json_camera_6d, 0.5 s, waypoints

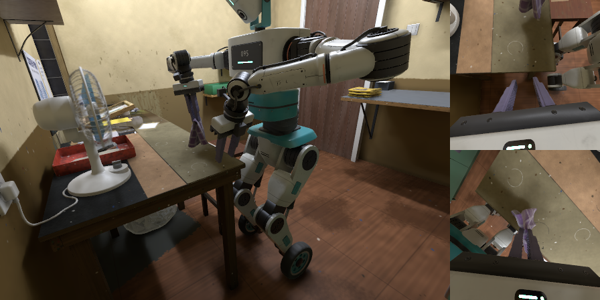R -132 -141 975, 18 91 37, -91 2 40, 11. L 0 19 730, -16 71 69, 77 -34 53, 44. Base. Camera 1134, -6 -92 -38
{"right": {"position": [-0.132, -0.141, 0.975], "rotation": [-0.361, 0.408, -0.839, -0.915, 0.020, 0.403], "gripper": 0.011}, "left": {"position": [0.000, 0.019, 0.730], "rotation": [-0.612, -0.618, 0.493, 0.774, -0.343, 0.532], "gripper": 0.044}, "base": [0.000, 0.000, 0.000]}

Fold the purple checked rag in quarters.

{"right": {"position": [-0.128, -0.156, 1.007], "rotation": [-0.080, 0.417, -0.905, -0.967, 0.189, 0.172], "gripper": 0.007}, "left": {"position": [0.000, 0.019, 0.730], "rotation": [-0.613, -0.618, 0.493, 0.774, -0.343, 0.532], "gripper": 0.044}, "base": [0.000, 0.000, 0.000]}
